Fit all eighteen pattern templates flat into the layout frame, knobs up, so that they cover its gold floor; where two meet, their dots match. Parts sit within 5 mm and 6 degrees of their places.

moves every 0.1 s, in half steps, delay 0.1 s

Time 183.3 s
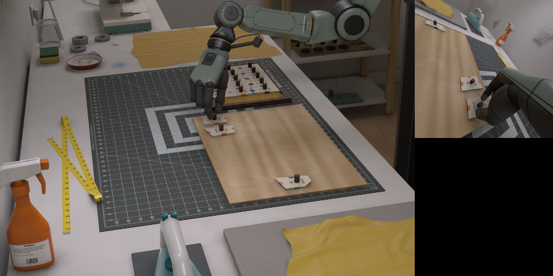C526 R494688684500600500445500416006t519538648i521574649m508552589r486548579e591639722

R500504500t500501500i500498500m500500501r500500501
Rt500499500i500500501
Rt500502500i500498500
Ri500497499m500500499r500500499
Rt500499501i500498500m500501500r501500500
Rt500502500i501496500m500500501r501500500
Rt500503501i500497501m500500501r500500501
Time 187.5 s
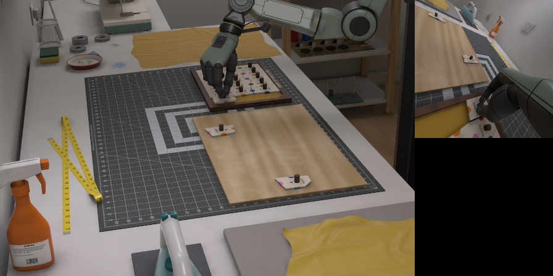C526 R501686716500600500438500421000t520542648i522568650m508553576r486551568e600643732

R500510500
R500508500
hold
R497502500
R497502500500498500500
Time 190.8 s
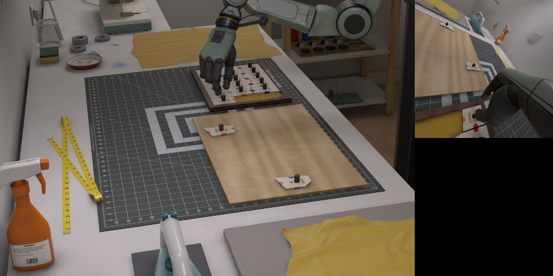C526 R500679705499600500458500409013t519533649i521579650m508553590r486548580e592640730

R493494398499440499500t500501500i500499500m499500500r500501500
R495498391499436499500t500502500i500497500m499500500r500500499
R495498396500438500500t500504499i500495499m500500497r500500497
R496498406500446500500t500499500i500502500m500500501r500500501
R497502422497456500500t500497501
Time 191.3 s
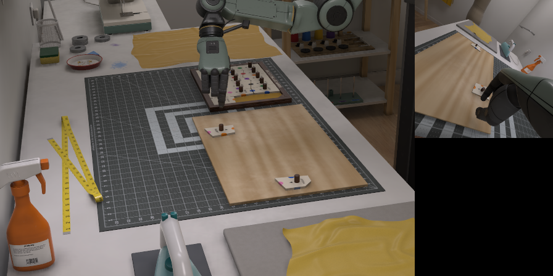C526 R499678680500600501510501400005t520538647i521572649m508553587r486549577e574628718

R499506439497464500500i499505501
R498510456499474501500
R499514469500482500500
R499514482500490500500
R500510492499494501500
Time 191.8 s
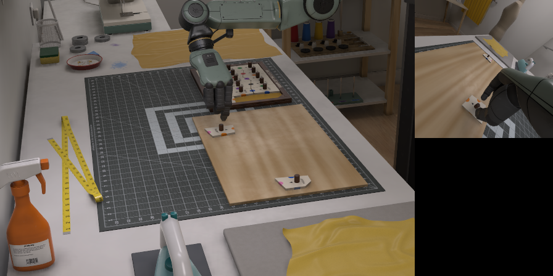C526 R498682666500600501537500407012t520534649i521577650m508552590r486549580e566619711

hold
R500500500
hold
hold
R499512501
R499522501t500503500i500499500
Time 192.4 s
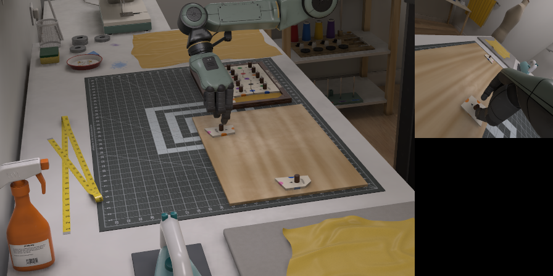C526 R498682665499600500538500407012t520534649i521577650m508552590r486549580e565618711

R500522500
R499518499t500507499i500495499m500500498r500500498
R500514500t500503500i500498500m501500500r500499500
R500508500500500500500t500501500i500501500m500500501
Rt500503499i500498499m500500499r501500500
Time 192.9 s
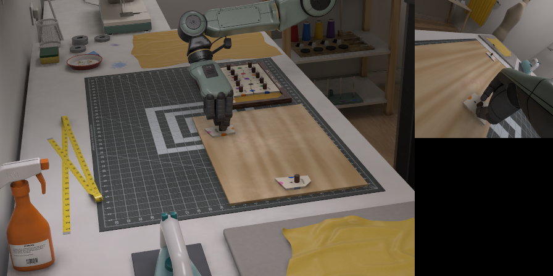C526 R498688665500600500538500407005t520539649i521575650m508552589r486548579e565617711

Rt499500500i500500501m499500500r501500500
R500500500t500502500i500498500
Rt500502501i500498501m500500501r500500501
Rt500503500i500495500
Rt500504500
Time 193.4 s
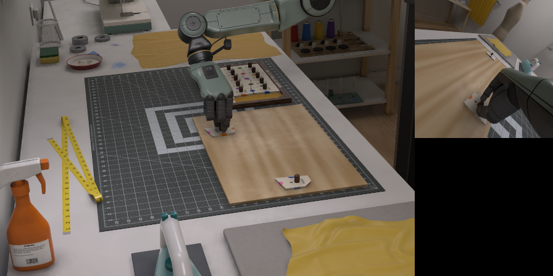C526 R498688665500600500538500407002t520541649i521573650m508552589r487548580e565617711

Rt500505500i501495500
Rt500501499i500498499
Rt500505498i501494498m500500498r500500498
Rt501508497i502490497m500500496r500500496
Rt501510497i502490497
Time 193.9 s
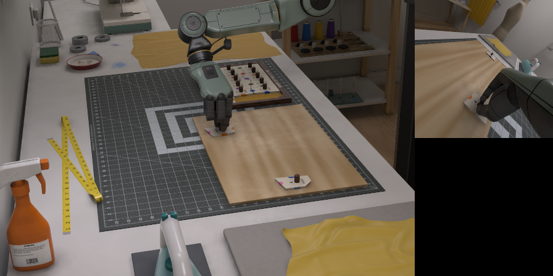C526 R498688665500600500538500407000t519543648i521570650m508553589r487548579e565617711

Rm500500496r500500496
Rt501510497m500500496r500500497
Rm500500496r500500497
Rm500500496r500500497
R500498500m500500496r500500497
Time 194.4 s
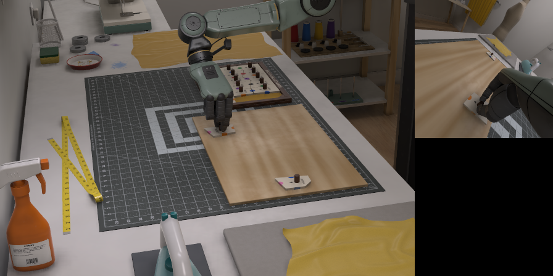C526 R498688665500600500538500407000t519543648i522569650m508553582r487548573e565617711

R500492500r500501497
R500486500t502510497i501491497m500500497r500501497
R501476501500504500500m500501497
R503468506500510500500r499501498
R506470513500520500500
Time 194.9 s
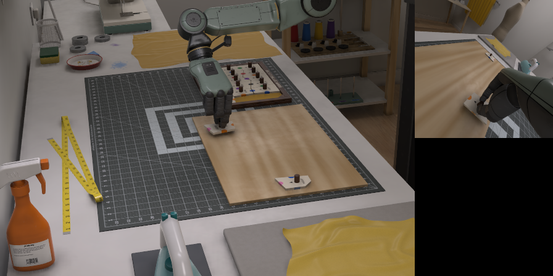C526 R498684666500600500536500407000t520543648i522569650m508553577r487550569e567620711

R509474519501530499500
R512482525500542497500m500500499r500502499
R511490530499552499500
R514498536500562500500
R517500539500568500500
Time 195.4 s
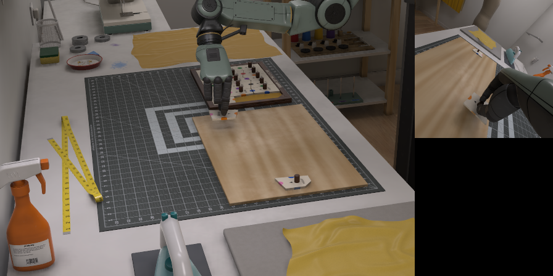C526 R501678672500600500498500400000t520543648i522569650m508554576r486552568e582633718

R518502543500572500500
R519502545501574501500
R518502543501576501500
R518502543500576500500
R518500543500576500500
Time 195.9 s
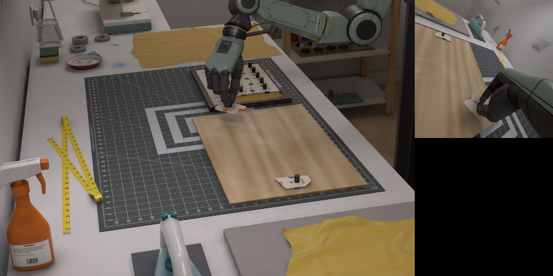C526 R505678684500600500434500425000t520543648i522569650m508554576r486552567e606645722

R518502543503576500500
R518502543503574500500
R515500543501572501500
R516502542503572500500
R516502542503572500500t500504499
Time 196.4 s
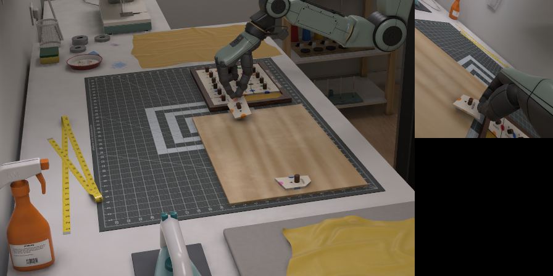C526 R510678696500600499401500487000t521549647i523564648m508554576r486552567e620649723

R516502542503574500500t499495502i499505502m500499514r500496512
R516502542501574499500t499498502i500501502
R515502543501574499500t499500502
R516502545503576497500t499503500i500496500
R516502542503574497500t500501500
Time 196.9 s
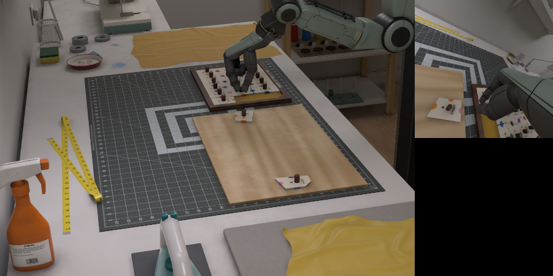C526 R515678708499600499416500555000t520547649i522566651m508553589r486548579e620649721

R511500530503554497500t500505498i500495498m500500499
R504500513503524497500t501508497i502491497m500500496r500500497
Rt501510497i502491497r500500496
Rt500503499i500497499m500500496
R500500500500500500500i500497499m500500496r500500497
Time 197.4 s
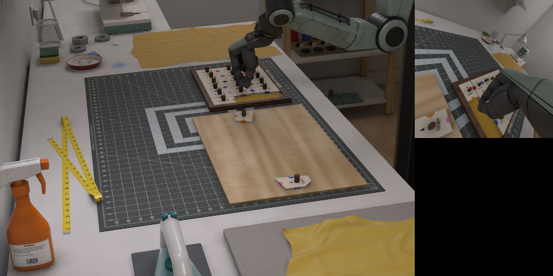C526 R517678714500600500438500579000t520549648i523563650m508553586r486548576e616648719

R500500497500498500500t500500499i500501500m500500498r500500499
R500500494500492500500t500493500i499507500m500499502r500500502
R499500487500484500500t500487500i498513500m500500506r500500505
R500500479500474500500t500487501i498513500m500500506
R497500467500460500500m500500503
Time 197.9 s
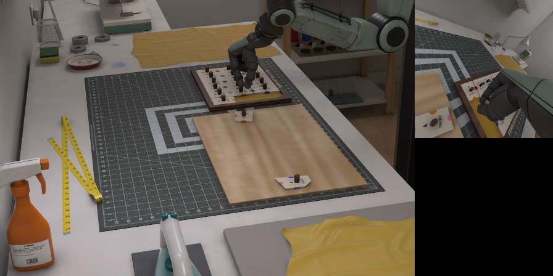C526 R517678711500600500429500570006t519538648i521574650m508553588r486548579e618648720

R496500460500448500500m500500501
R497500452500440500500i500502500
R495500445499432501500
R495500445499432501500
R495500450499438501500
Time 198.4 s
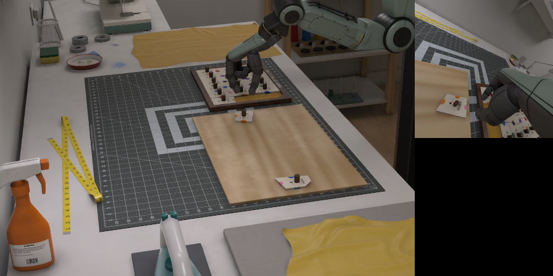C526 R516679699500600501403500526012t519534649i521578650m508553589r486548579e623649722

R496502460497448500500
R497504467497458500500
R497508476499468501500t500501500
R498514483499478501500
R501514489497486500500
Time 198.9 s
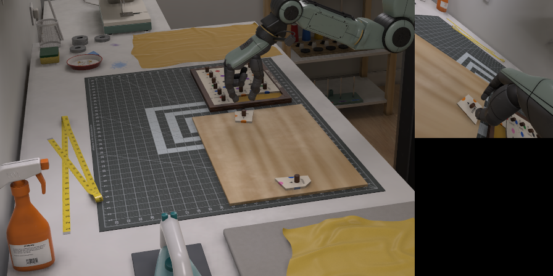C526 R515680689500600501401500483012t519534649i521578650m508553589r486548579e622649722

R499512493497492500500
R500508497500496500500
hold
R500500500
hold
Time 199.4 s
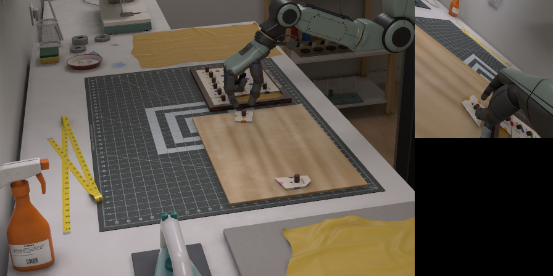C526 R515682688500600500402500479011t519535649i521578650m508553589r486548579e622649722

hold
R500508500
R500518500t500501500
R500522500
R500520500t500505499i500497499m500500499r500500499
R500516500t500502500i500499500m499500500r500500501
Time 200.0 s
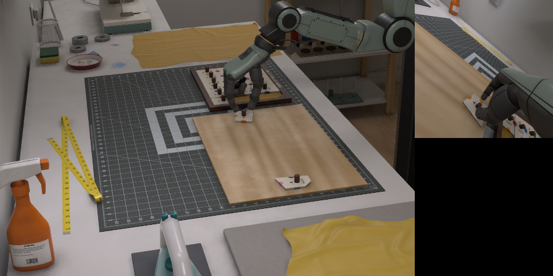C526 R515687688500600500402500479008t519537648i521577649m508553589r486548579e623649723

R501510501t500503500i500497501
Rm500500501r500500501
R501502499t500499500i500499500
Rt500505499i500496499m500500499r500500499
R500500500t500502500i500496500m500499500
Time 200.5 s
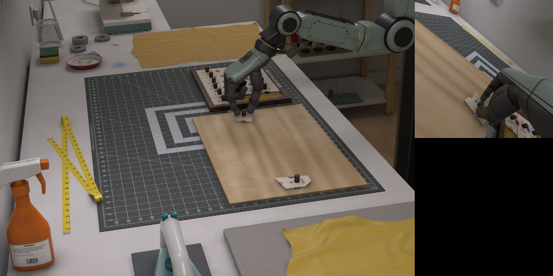C526 R515688688500600500402500479006t519539649i521575650m508553590r486548580e624650723

Rt500504500i500496500m500499500
Rt500503500i501496500m500500501
Rt500504500i501494500
Rt500499500i500498500
Rt500503499i500495498m500500499
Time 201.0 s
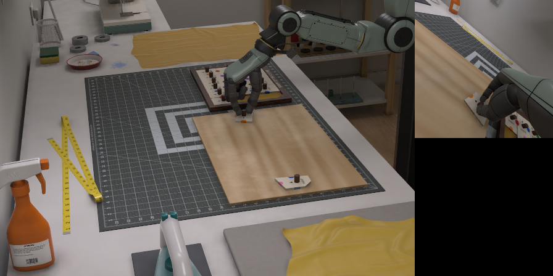C526 R515688688500600500402500479000t520542649i521570651m508552590r486548579e624650723

Rt501508497i501492496m500500496r500500497
Rt501511497i502491497r500500496
Rm500500496
Rm500500496r500500497
Ri501490497m500500496r500500497
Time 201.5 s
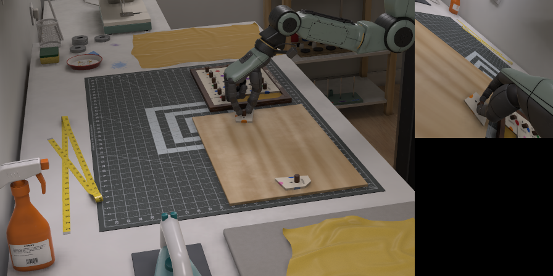C526 R515688688500600500402500479000t520543648i522570650m508553584r486548575e624650723

Rm500500496r500500497
Rm500500496r500501497
R500494500m500500496r500501497
R500488500
R500478503500502500500m500500497r500501497
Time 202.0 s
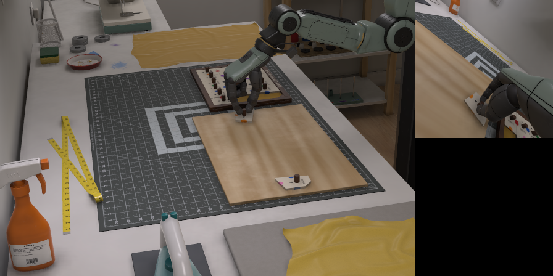C526 R515686688500600500402500479000t520543648i521569650m508553579r486549570e623650723

R500470506500506500500
R501468513500516500500m500501498r500501498
R505472520500524500500
R506480530500536500500m500501499r500502499
R507488540500546500500
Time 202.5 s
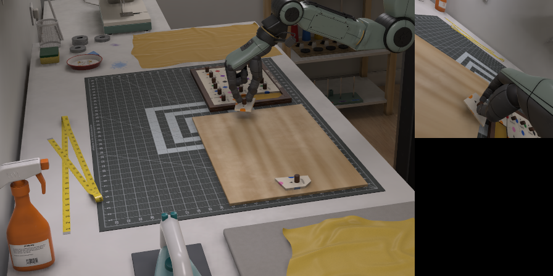C526 R515679693500600500400500498000t519543648i522569650m508554576r486551568e624650722

R506494548501554499500
R506498554501562499500
R507500556501566499500
R509502557501568499500
R507500553501562499500
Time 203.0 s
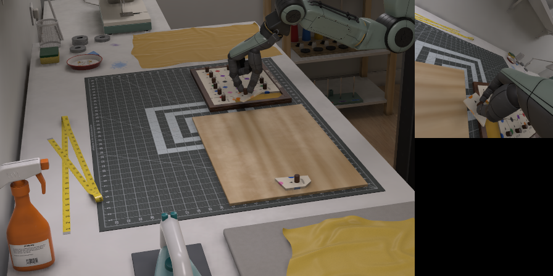C526 R518679709500600499419500559000t519543648i522569650m508554576r486552567e623649722

R506500548501556499500
R505504541503548500500
R503510533503540500500
R503518524501530499500
R502526517501520499500t502508497i501492497
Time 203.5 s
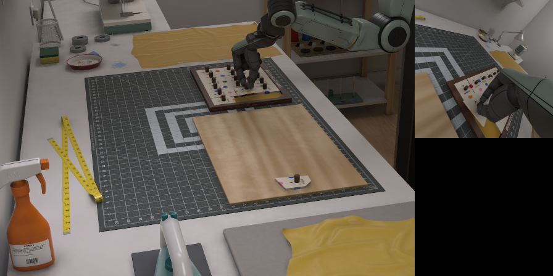C526 R519681718500600500447500585000t519543648i522569650m508554576r486552567e618648720

R502526511501512499500t502506498i501495498
R501520507500506500500t502504499i501497499m500500501r500499501
R500512503500502500500t501504499i500497499m500499502r500499502
Rm500499503r500499503
Rm500499503r500499503
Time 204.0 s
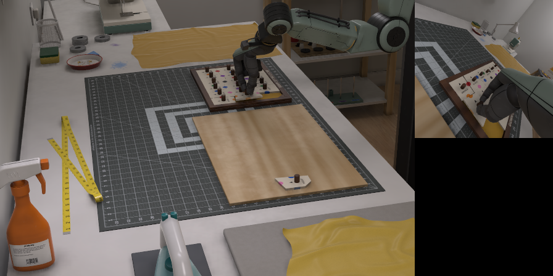C526 R519685720500600500451500587000t520542648i521570650m508553578r486551570e618648721

hold
hold
R501500501500496500500
R500502503500490500500
R500506503500490500500
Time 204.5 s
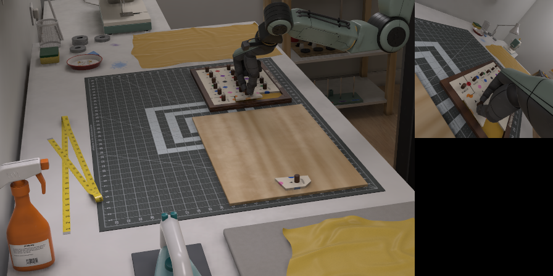C526 R519686720500600500447500585000t520543648i521570650m508553580r486550571e619649721

R501508501
R501510499
R501510499
R499506499
R497502500
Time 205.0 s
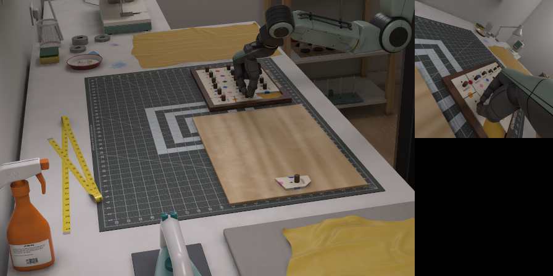C526 R519688720500600500446500584000t520542648i521570650m508553580r486550571e620649721

R497502500500498500500
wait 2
Rt500503499m500500501
Rt500502500i500498500
Rt500499500i500501500m500500499
Rm500500499
hold
Rt500499500i500501500
Rt500498500i499502500
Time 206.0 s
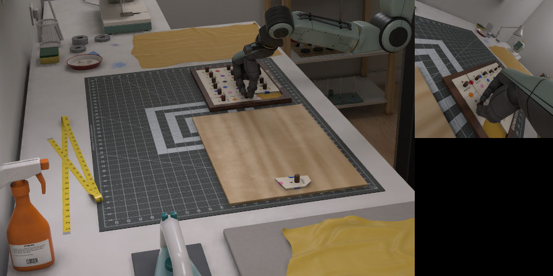C526 R519688720500600500445500584002t520541648i521571650m508553580r486550571e620649721

Rt500494500i499507500m500500502r500500501
Rt500492500i499508500m500498504r500499505
Ri499507500m500498505r500499506
Rm500498505r500499506
Rm500500503r500499504
Rm500500503
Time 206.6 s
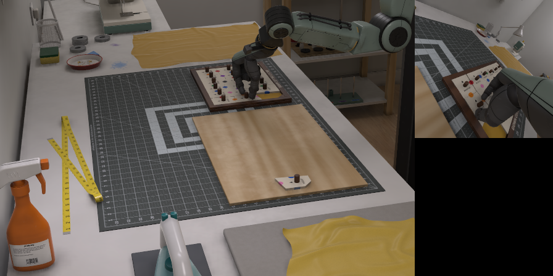C526 R519688720500600500445500584013t520533648i520580650m508550586r486549578e620649721

Rm500501502
Rm500501502
Rm500501502
hold
Rm499501502
R500492500
R500484500
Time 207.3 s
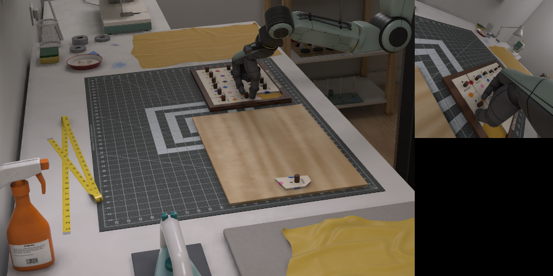C526 R519687720500600500445500584014t520532648i520580650m508552589r486548579e620649721

R500478494
R502472487500496500500
R504470472500490500500
R508474455500486500500i500499500
R512480430500478500500i500498500
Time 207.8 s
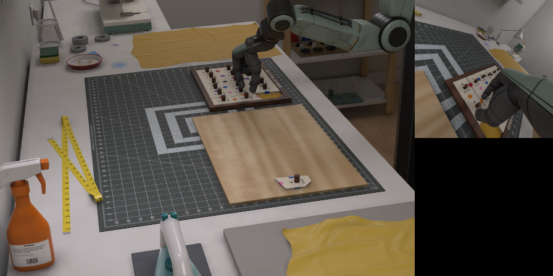C526 R519681715500600500441500581015t520532648i520580650m508552590r486548579e619649720

R514486409499472499500t500504499i500495499m500500499r500500499
R518492392499466499500t500501500i500498500m501500500r500500501
R520498379500462500500t500502500i500498500
R521502375500460500500t500498501i500501501m500500501r500500501
R520502374499460499500t500499500i500499500
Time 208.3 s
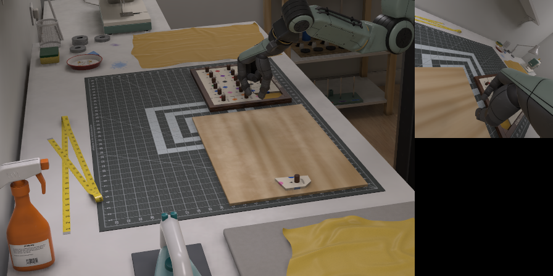C526 R524678687500600501419499559011t520534648i520577650m508552589r486548580e620648715

R520500374497460500500t500501500i500501500
R521500372497460500500t500501500
R521500372497460500500
R521500372499460499500
R520500374499460499500
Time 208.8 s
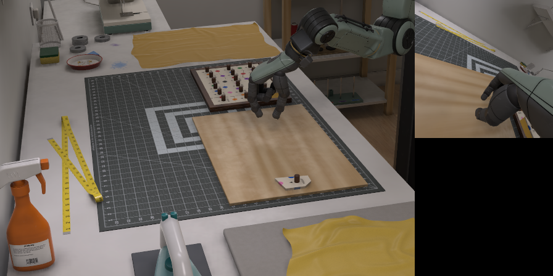C526 R530678652499600501403499525012t520534649i521578650m508552590r486548580e618646705

R520500374497460500500
R521500372496460498500
R521500372496460498500
R520500379497462500500
R516500390497466500500
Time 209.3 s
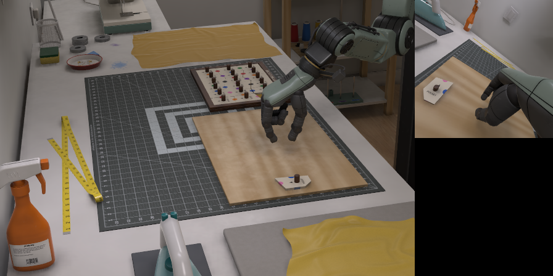C526 R536678617500600501401500487012t520534649i521578650m508552590r486548580e613641691

R514502409497470500500
R512504427497476500500
R508510447497482500500
R505514463497488500500
R501514477497492500500
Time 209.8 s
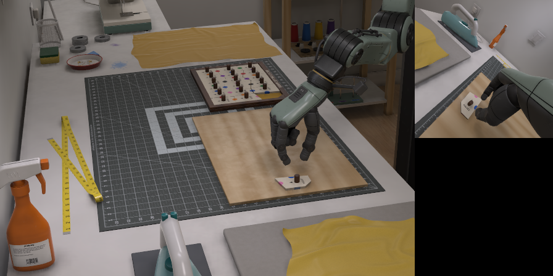C526 R540680595500600501407500464012t520534649i521578650m508552590r486548580e611636682

R499512487
R500508494
hold
R500500500500500500500
hold
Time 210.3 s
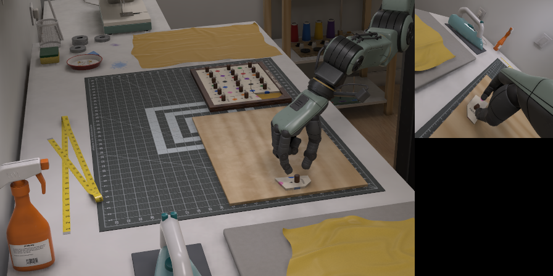C526 R540682593500600500407500462012t520534649i521578650m508552590r486548580e610636681

hold
R500506500
R501516501i500499500
R500522503
R499522501t500504499i500495499m500500498r500500499
R500516500t500502500i500498500m500500499r501500500
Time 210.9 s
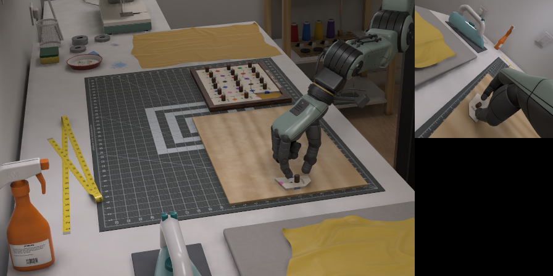C526 R540687593500600500407500462009t520536648i521576650m508552589r486548580e611636682

R500510500t500504500i500496500r501500500
Rm500500501r500500501
Rt500503499i501496499m500501500r499500499
R500500500t500499500i500499500m500500501r499500500
Rt499502500i500497500
Rt499502501i500497501
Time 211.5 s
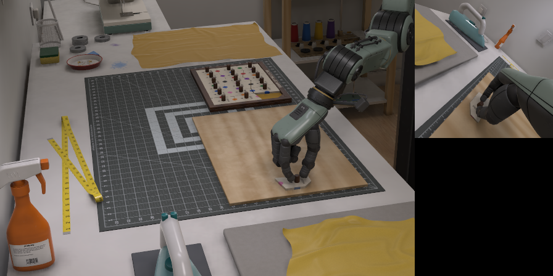C526 R540688593500600500407500462005t520538648i521572650m508552590r486548580e611636682

Rt500504500i501495500
Rt500504500i501494500
Rt500501500i500498500
Rt501504499i501495498m500500499r500500499
Rt501508498i501492497m500500496r500500497
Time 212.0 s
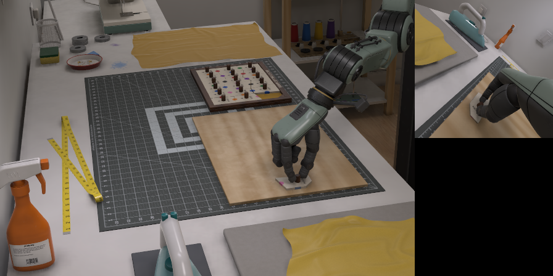C526 R540688593500600500407500462001t519540649i522569651m508552590r486548580e611636682

Rt501511497i502489496r500500496
Rm500500496
Rt501511497m500500496r500500497
Rm500500496r500500497
Rm500500496r500500497
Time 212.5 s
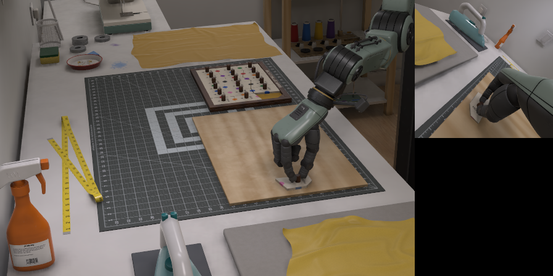C526 R540688593500600500407500462000t519542649i522568650m508552583r486548574e611636682

Rm500500496r500501497
R500494500m500500496r500501497
R500488500
R500478506m500501497r500501497
R501470513
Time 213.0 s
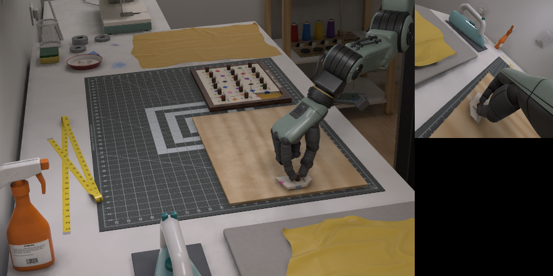C526 R540685594500600500407500462000t519542649i522568650m508553578r486549570e611636682

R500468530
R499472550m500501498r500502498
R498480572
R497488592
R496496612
